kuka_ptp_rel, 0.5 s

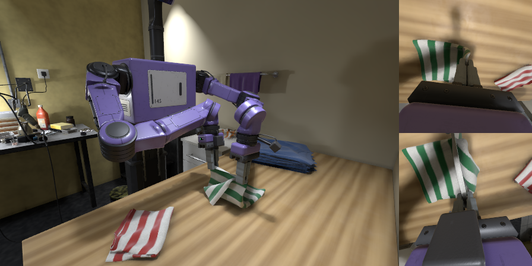R joints 55 17 101 112 -83 -136 141, 389 9 932, 20 -10 -97, -8 -99 8, 11. L joints 71 17 98 82 -74 -103 -89, 523 -3 933, -1 -9 -100, -8 -99 9, 6. Torso joints 829. Base. Camera 795 -481 1230, -68 69 -26, 71 70 1

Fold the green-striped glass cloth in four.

R: PTP_REL {A1 0.53, A2 -15.45, A3 -3.10, A4 -17.57, A5 -1.91, A6 -0.86, A7 -0.16}
R: GRIP(8.1)
L: PTP_REL {A1 -4.94, A2 11.96, A3 3.46, A4 5.73, A5 -1.48, A6 5.22, A7 -9.63}
L: GRIP(5.2)
